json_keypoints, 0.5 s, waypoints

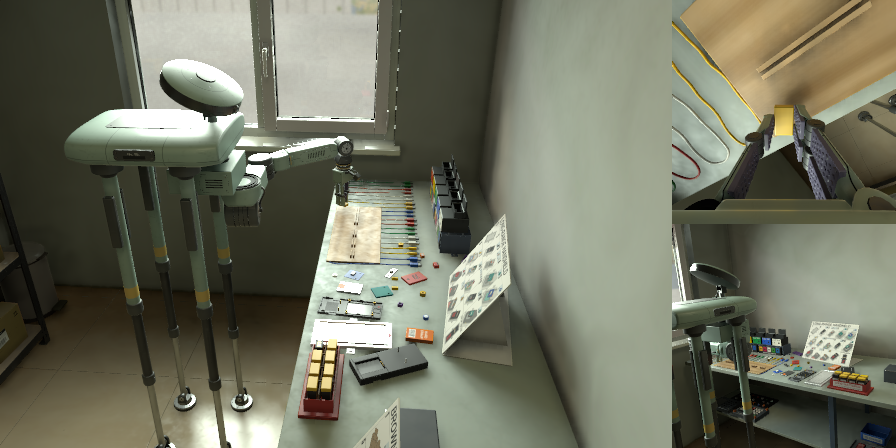R 532 547 825, 0 0 -100, -56 -83 0, 24. Base. Camera 639 -1603 1809, -6 89 -46, 100 6 0
{"arm": {"points": [531.0, 546.5, 945.0, 543.9, 565.1, 825.1, 519.2, 528.4, 824.9]}, "base": [0.0, 0.0, 0.000]}

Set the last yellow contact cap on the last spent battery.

{"arm": {"points": [530.4, 425.2, 982.0, 543.7, 441.0, 862.0, 517.3, 409.6, 862.0]}, "base": [0.1, -0.1, 0.000]}
